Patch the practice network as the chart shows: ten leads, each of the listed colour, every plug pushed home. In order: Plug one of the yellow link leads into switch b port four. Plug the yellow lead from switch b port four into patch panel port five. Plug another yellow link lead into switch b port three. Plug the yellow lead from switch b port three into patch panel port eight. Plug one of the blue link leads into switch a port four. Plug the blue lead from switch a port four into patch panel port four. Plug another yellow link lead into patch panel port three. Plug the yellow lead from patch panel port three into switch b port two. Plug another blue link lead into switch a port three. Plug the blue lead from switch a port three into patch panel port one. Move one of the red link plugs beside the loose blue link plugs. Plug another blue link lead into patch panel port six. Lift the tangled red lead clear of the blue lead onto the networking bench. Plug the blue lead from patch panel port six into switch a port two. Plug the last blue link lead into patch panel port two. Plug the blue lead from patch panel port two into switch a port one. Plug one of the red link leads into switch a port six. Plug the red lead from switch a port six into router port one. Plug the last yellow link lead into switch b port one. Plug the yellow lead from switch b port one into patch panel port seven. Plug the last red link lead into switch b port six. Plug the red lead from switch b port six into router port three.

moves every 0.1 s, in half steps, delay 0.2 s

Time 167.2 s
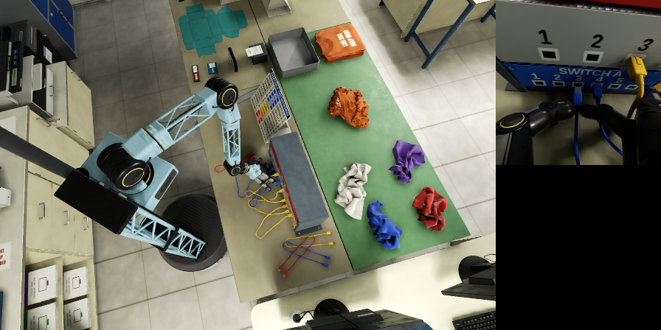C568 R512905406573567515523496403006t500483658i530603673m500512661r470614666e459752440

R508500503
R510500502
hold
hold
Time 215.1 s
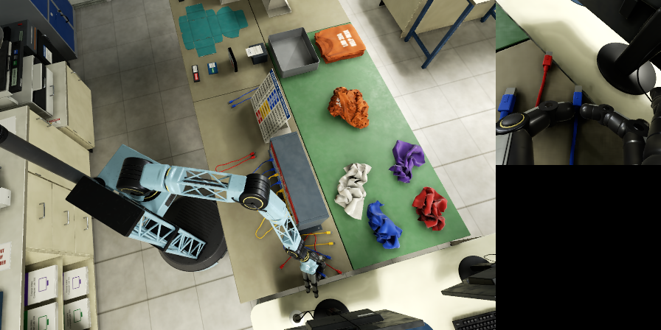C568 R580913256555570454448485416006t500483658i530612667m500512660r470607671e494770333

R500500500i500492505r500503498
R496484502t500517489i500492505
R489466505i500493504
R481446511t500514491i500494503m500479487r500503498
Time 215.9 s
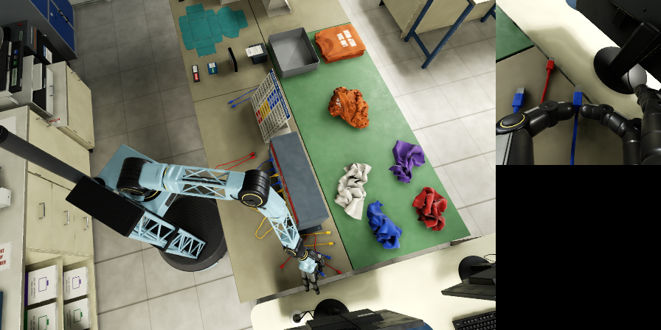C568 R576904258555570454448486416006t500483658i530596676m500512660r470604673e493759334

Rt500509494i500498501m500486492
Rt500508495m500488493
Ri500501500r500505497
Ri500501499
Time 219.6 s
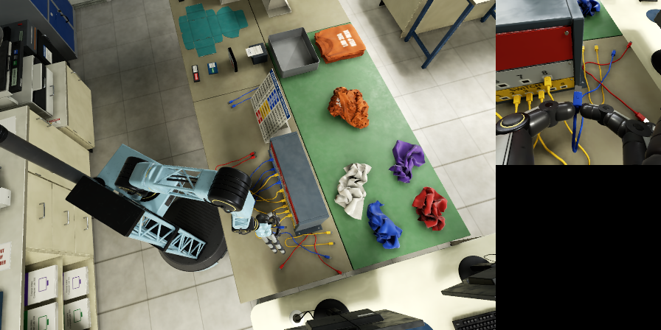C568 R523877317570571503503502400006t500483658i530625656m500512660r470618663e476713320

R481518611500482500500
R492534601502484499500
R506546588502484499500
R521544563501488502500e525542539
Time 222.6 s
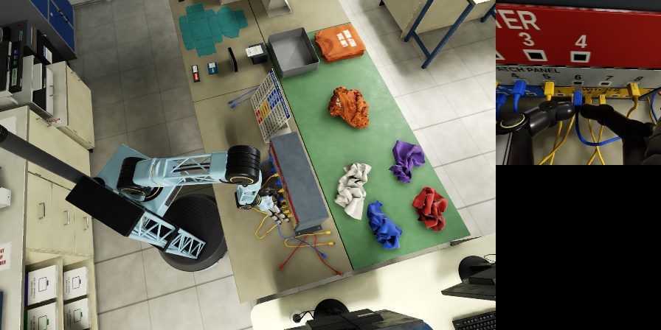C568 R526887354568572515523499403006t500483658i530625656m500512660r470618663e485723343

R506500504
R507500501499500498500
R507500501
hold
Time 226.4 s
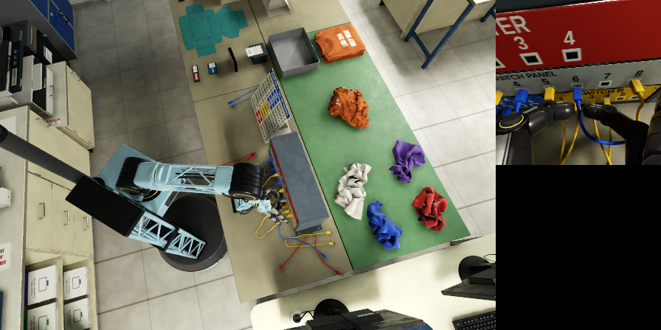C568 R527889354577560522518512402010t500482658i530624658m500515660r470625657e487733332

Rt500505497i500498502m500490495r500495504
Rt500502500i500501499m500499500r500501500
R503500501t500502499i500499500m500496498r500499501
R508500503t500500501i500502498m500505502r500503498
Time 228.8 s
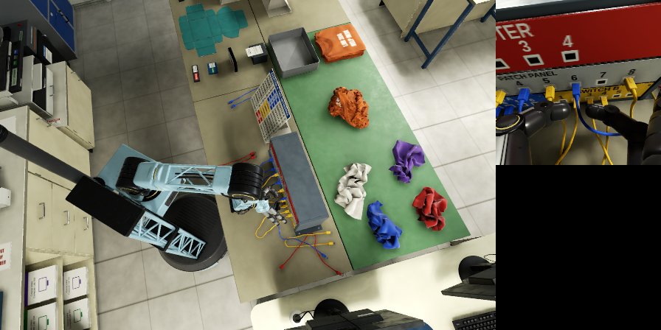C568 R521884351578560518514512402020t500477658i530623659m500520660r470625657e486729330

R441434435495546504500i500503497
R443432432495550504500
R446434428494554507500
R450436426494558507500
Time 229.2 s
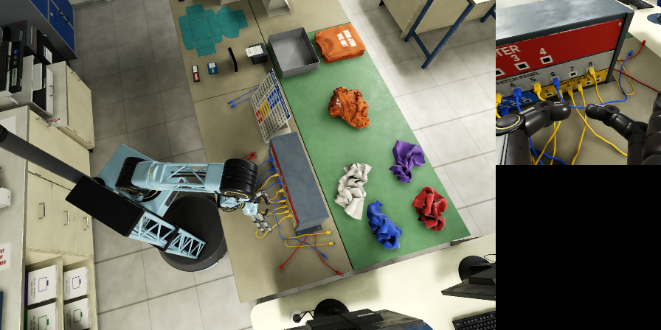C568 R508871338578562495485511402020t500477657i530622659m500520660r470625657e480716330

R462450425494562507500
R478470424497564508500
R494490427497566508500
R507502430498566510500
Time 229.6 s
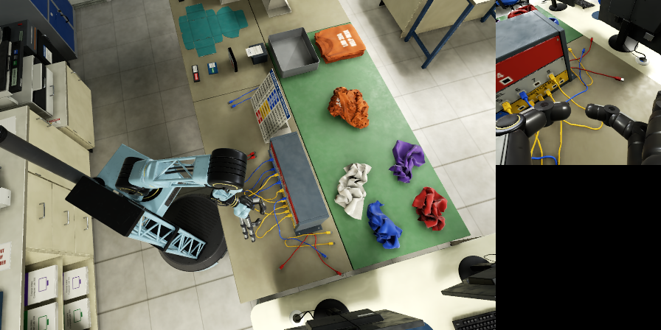C568 R499861322566566463446507416020t500477658i530622659m500520660r470625657e473703334

R513510439500566509500
R516510440500564509500
R517512441502562510500
R517512441504562509500e503512468
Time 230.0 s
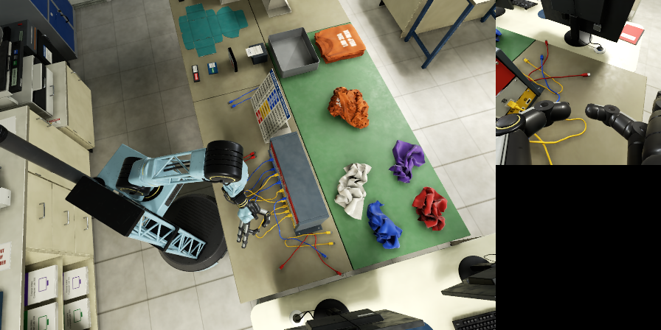C568 R500862309544568441418504443020t500477658i530622659m500520660r470625657e472700337

R516514440503562507500e505522440
R516514435503564507500e506528438
R519516438506564508500e509536445
R528526442507564506500e517550437
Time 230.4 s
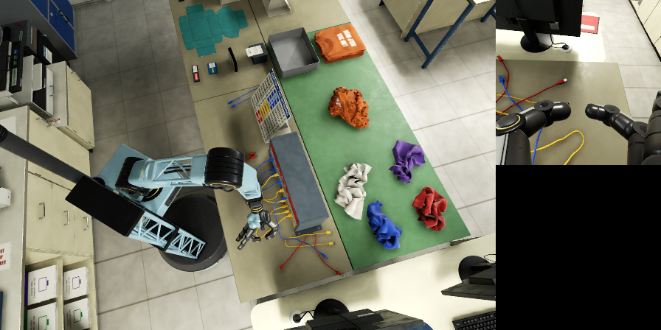C568 R503865294507572431401499489020t500477658i530622659m500520660r470625657e473704330

R536540441507564506500e523572427
R550558447508560503500
R562570458508554503500
R566574467505548502500
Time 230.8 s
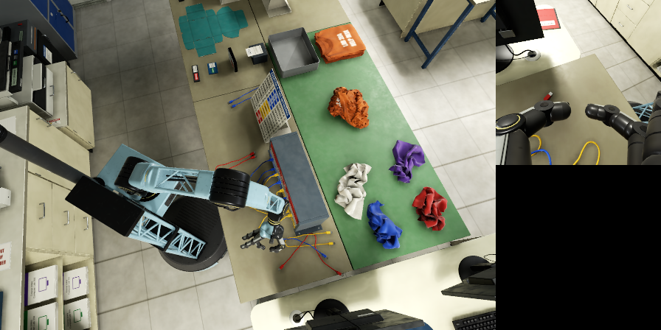C568 R509873283474575439406495533020t500477658i530622659m500520660r470625657e477718316

R565576469504544500500
R561572471504540500500
R558568473504536498500
R554564474504534498500
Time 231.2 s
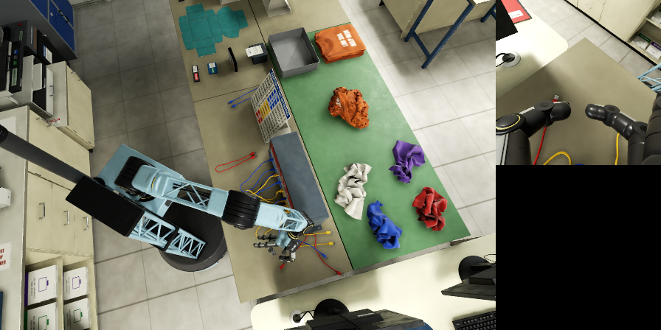C568 R522888276455576454422491562020t500477658i530622659m500520660r470625657e483743307

R545566479504528498500
R536566483503522496500
R522546490501512497500
R509518496
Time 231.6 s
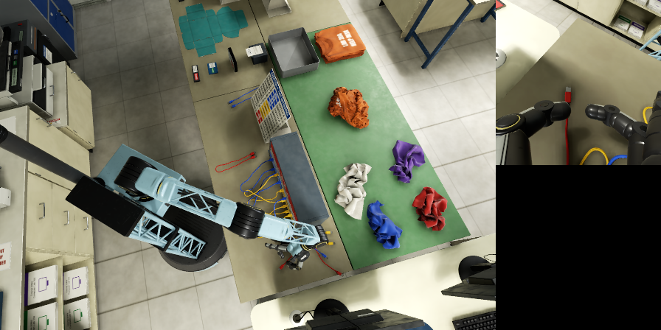C568 R531899273447577466436489576020t500477658i530622659m500520660r470625657e485762304

hold
hold
R491512491496498506500
R485524483493498514500
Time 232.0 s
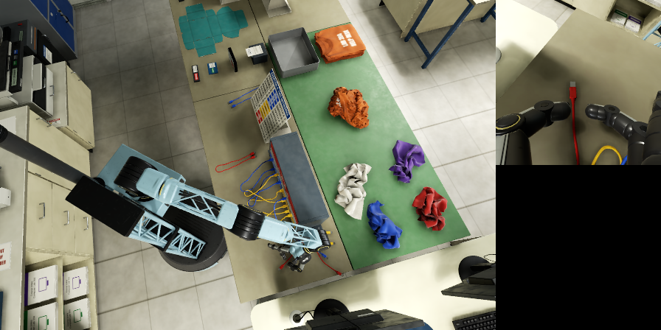C568 R533904272446578468438489578020t500477658i530622659m500520660r470625657e485772304

R480536481494498516500
R483538484495498513500
R488534488495498509500
R493528494
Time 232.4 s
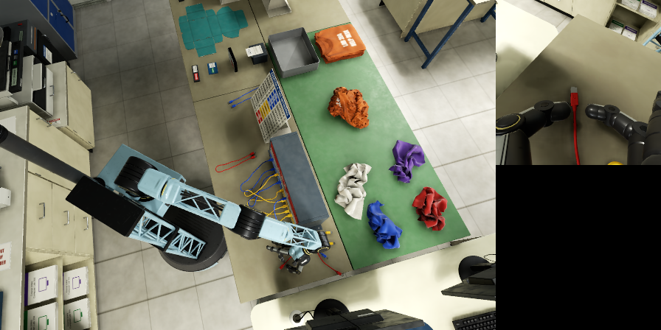C568 R529909268439572465439486578020t500477658i530622659m500520660r470625657e486784306

R497516499
R497506499
R500500500500500500500
R500500500
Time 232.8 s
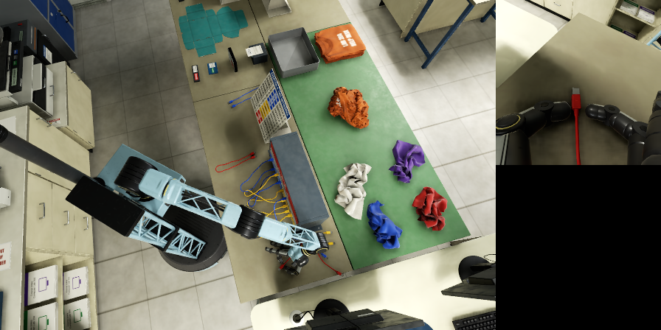C568 R528913267438570464439486578020t500477657i530622659m500520660r470625657e486789307

hold
Rt500501500i500502498m500498500
Rt500505500m500495500
hold
Ri500503497m500495500
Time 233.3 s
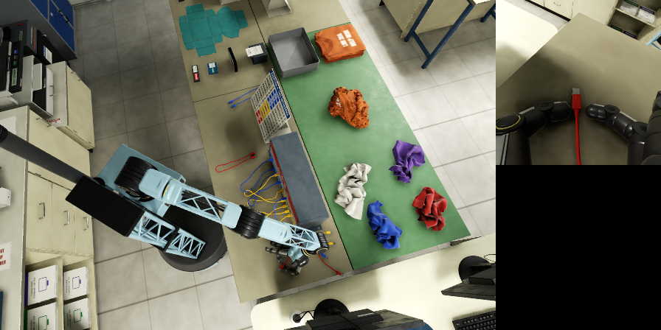C568 R528913267438570464439486578019t500477657i530622660m500519660r470625657e486789307

R500500500t500503500m500495500
Rt500503500m500495500
Rt500503500m500499500
Rt500501498i500503498m500495497r500498501
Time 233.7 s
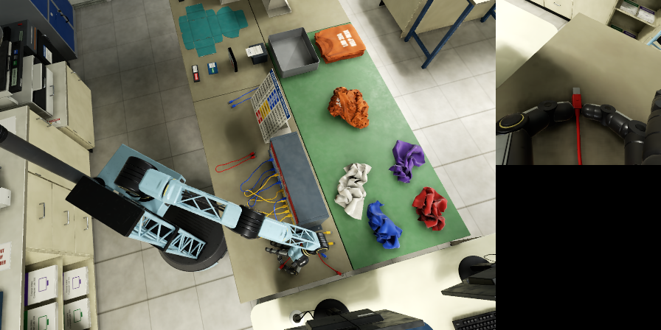C568 R528913267438570464439486578008t500482658i530621660m500514660r470625657e486789307

Rt500501498i500501499r500497503
Rt500502498m500494497r500497503
Rt500503499i500498502m500494498r500494505
Rt500504499i500496503r500497503
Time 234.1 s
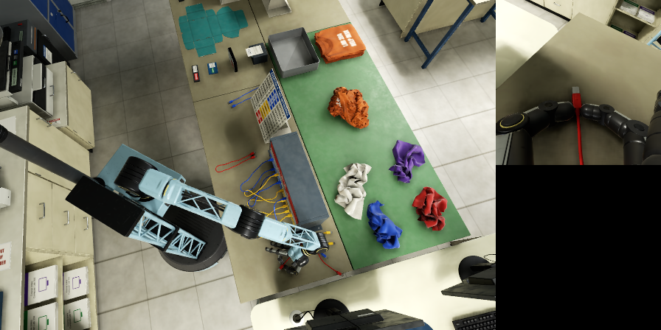C568 R528913267438570464439486578007t500482657i530622660m500513660r470623658e486789307

Rm500493497r500498502
Rt500505498m500492496r500497502
R500498500t500506497i500496503m500491495r500498501
R504482503i500495503m500490495
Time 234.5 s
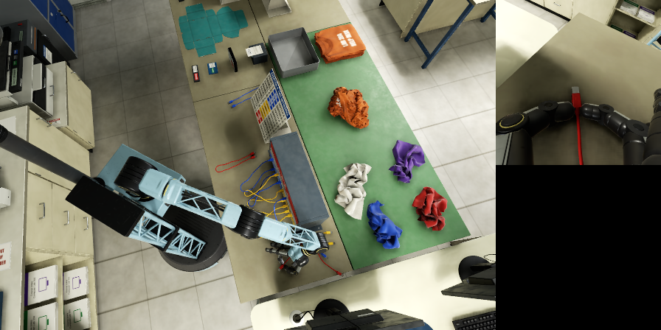C568 R529913267438570464439486578007t500482658i530618663m500513660r470620661e486789307

R508464507
R518446514t500507496i500496503m500489494r500503497
R522442518t500508496m500488494r500504497
R518460514i500497502m500487493r500504497
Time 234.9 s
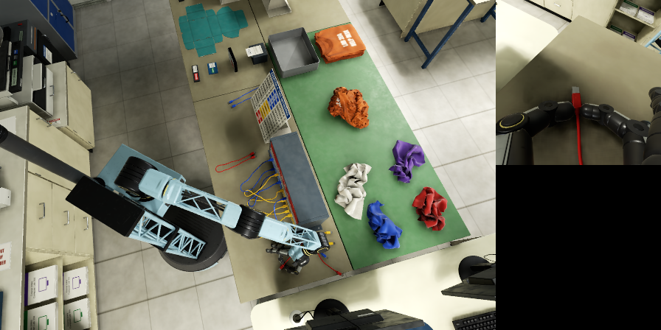C568 R529910268438570464439486578007t500482658i530613666m500512660r470613667e486786307

hold
Rt500509495i500497502m500486492r500503498
Rt500510494m500485491
hold
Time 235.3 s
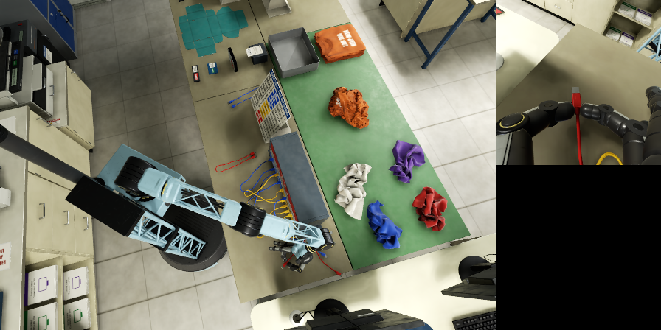C568 R532902270438570464439486578006t500482658i530609668m500512660r470613667e487780308

Ri500509494m500484491r500506495
Ri500515489r500506495
Ri500514489r500507494
Ri500510491r500507493
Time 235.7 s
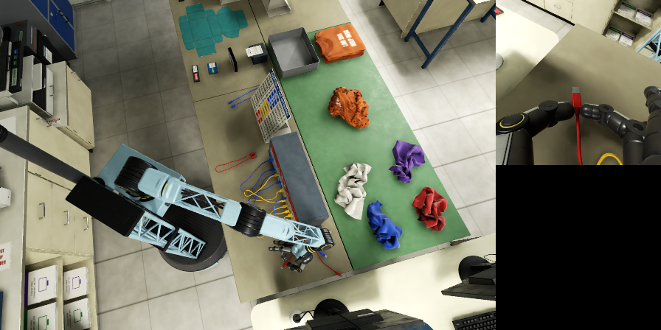C568 R532902270438570464439486578006t500482658i530610668m500512660r470616664e487781308

Rt500511494
hold
hold
hold
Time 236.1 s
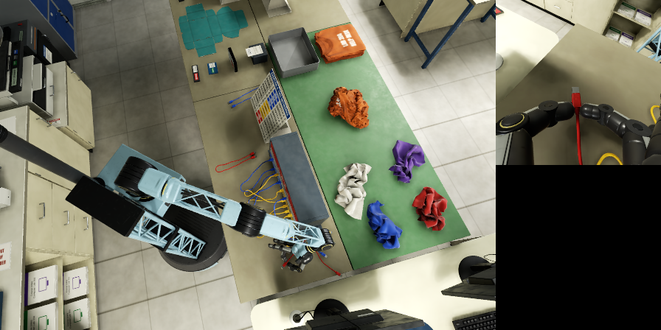C568 R532902270438570464439486578006t500482658i530625656m500512661r470625656e487781308

hold
hold
R488470503500492500500
R474440506500482500500
R466416507500476500500e491364485
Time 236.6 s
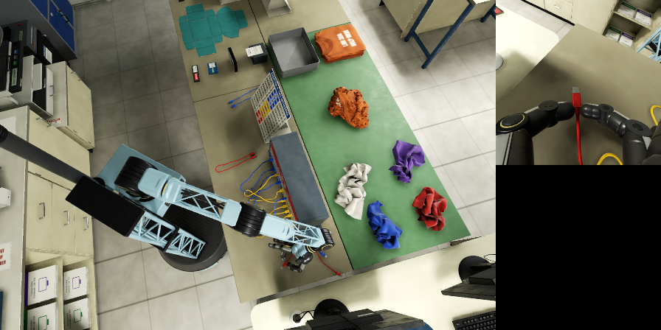C568 R532901271438570463437485577006t500483658i530626655m500512661r470626655e487778308

R460412508500476500500e481366483
R461408507500476500500e476366491
R460406508503474501500
R459400511503472501500
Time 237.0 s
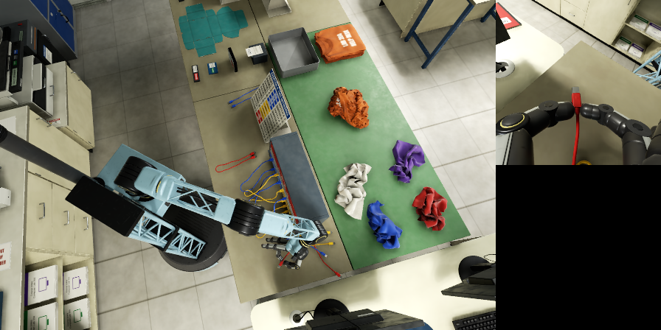C568 R525886272445570454426486566006t500483658i530626655m500512661r470626655e485757306

R456398510501472502500
R456394510501472502500
R454394511501470502500
R454394511500468500500
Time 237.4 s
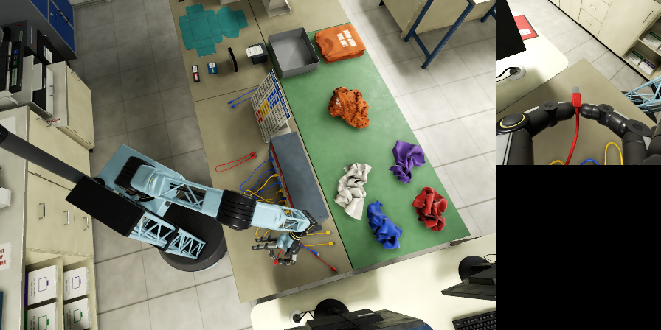C568 R516864273457570443413486547006t500483658i530626655m500512661r470626655e476723308

R454400515500462500500e435382522
R459408521501456502500
R467430529501448502500
R475452536501440502500
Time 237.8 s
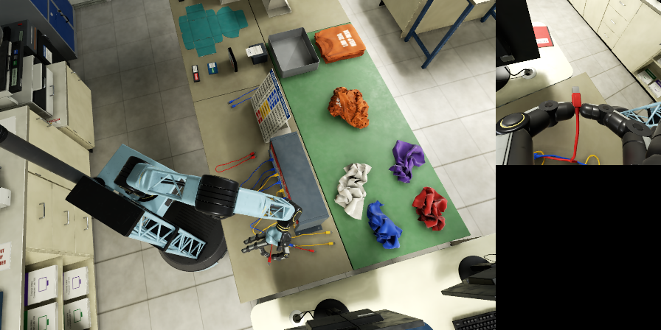C568 R507843276475570433403486522006t500483658i530626655m500512661r470626655e463698313

R482472542500434500500
R487480544500432500500e453444527
R487484544501432502500e452452516
R487484544501434502500e451456510
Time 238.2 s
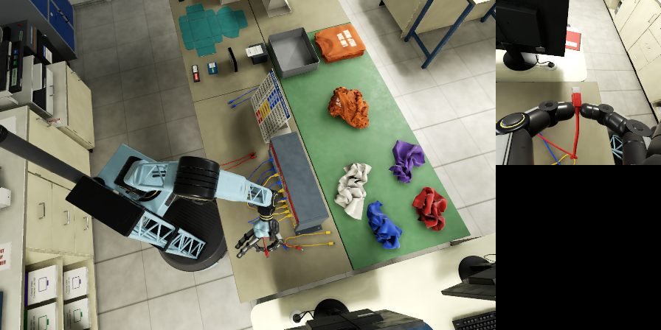C568 R504836283502570429403486483006t500483658i530626655m500512661r470626655e455686319

R487484544502434499500e453460503
R489484543502436499500e452464492
R495496540502438499500e461478479
R501512539502440499500e476496463
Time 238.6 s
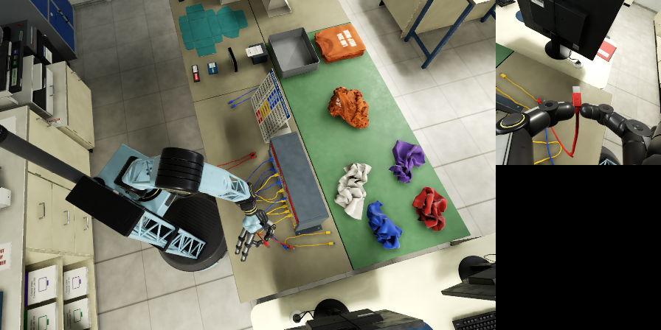C568 R502833293534570437422485440006t500483658i530626655m500512661r470626655e445677321

R511532541502442499500e504518456
R524564542502448499500e541550445
R537592540502454499500e570580447
R542606538502460499500e585596460
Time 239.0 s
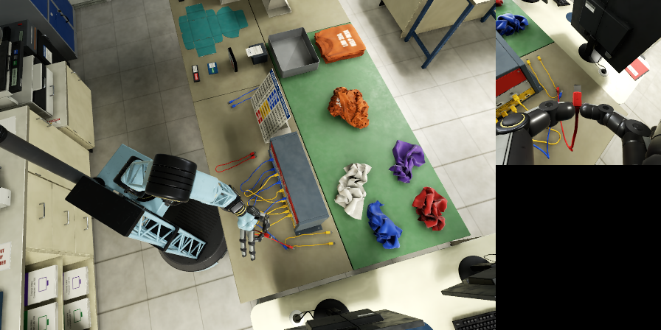C568 R503837302556571457453484413006t500483658i530626655m500512661r470626655e441675316

R543606535502462499500e583602461
R541606536502464499500e573608452
R541606531502464499500e562612449
R542608533502464499500
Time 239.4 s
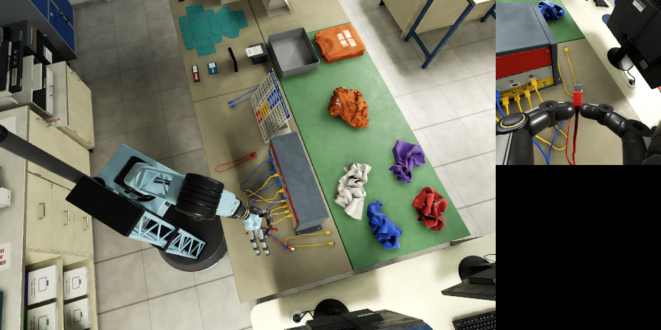C568 R513860311566571477483484403006t500483658i530626655m500512661r470626655e460698306

R542606533501466497500
R542608529501470497500
R541610521502478499500
R538610515502488499500
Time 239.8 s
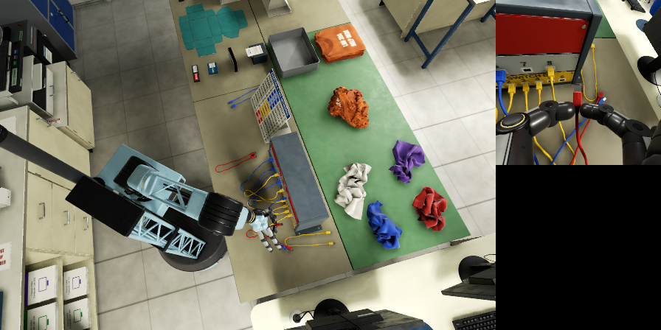C568 R520879318570571491504484401006t500483658i530626655m500512661r470626655e468714300

R536600512
R537576509
R533546504
R519520502
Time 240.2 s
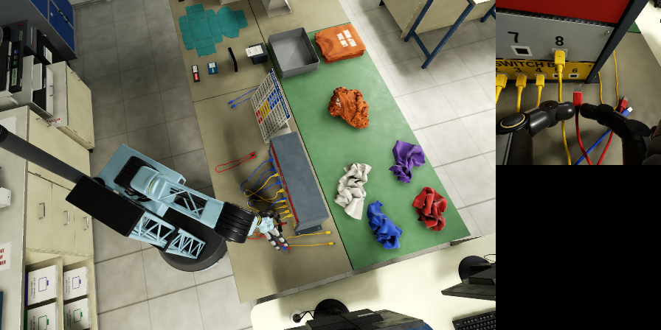C568 R529901322570571498512485402006t500483658i530626655m500512661r470626655e478740298

hold
hold
hold
hold
R502500499
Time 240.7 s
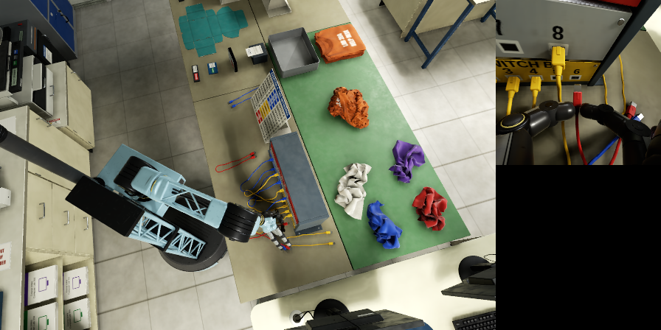C568 R531904322570571498511485402006t500483658i530626655m500512661r470626655e479742298

R502502499
R502502499
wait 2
R504500500502498508500
R510500502505496515500
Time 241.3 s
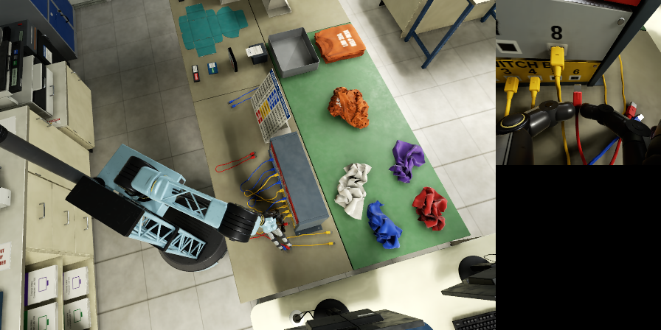C568 R531904322570571497511485402006t500483658i530626655m500512661r470626655e479743298

R514500502506496522500
R514502502507496525500
R514500502506496522500
R510500502506496517500
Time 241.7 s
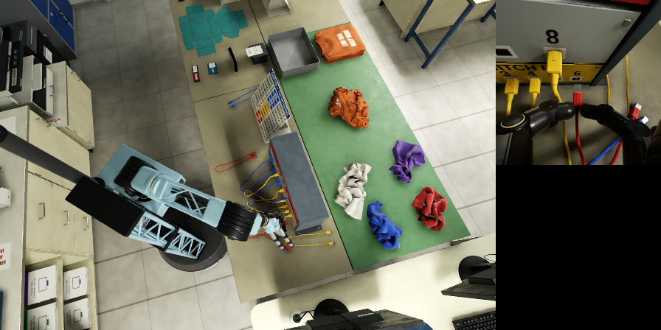C568 R533904322561580502515491402006t500483658i530626655m500512661r470626655e478737299

hold
R502500499500498504500
hold
hold
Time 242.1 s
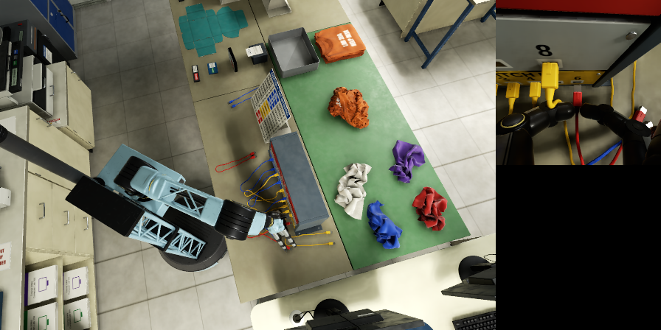C568 R534905323554584505518495402006t500483658i530626655m500512661r470626655e477735299

R484494494501502497500
R468486489501502493500
R453476480499504489500
R450464475500506487500
